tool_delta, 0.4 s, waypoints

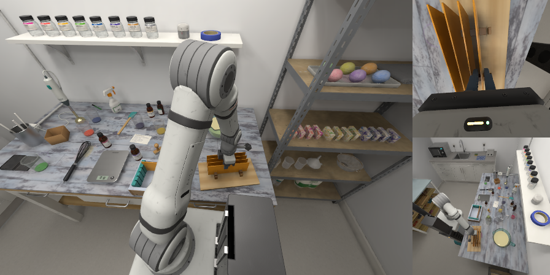R 98 664 426, 0 100 0, 11 0 -99, 13. Base. Head -84 47. Camera 757, 0 73 68, 100 0 0

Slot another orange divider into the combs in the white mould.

R500500499501500500487
